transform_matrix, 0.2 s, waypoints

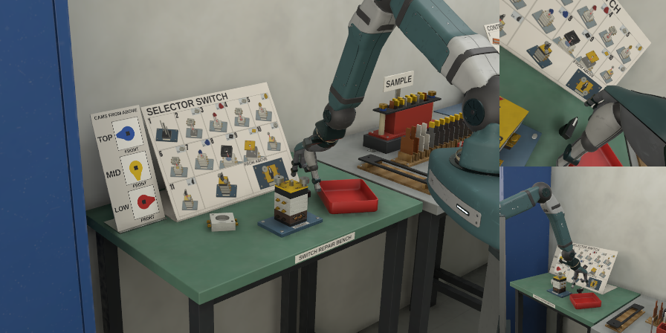R 263 -543 69, 0 0 -100, 32 -95 0, 71, tips 15 -12 123, 16 106 124, 6 44 79. Base. Camera 698 1120 757, -16 -92 -36, -99 17 0
matrix: 0.948 0.319 0.004 0.263 0.319 -0.948 0.003 -0.543 0.005 -0.002 -1.000 0.069; gripper: 0.071; thumb: 0.015 -0.012 0.123; index: 0.016 0.106 0.124; middle: 0.006 0.044 0.079
base: 0.000 0.000 0.000

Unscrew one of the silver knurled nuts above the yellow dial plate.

index: 0.015 0.106 0.124; middle: 0.006 0.044 0.075
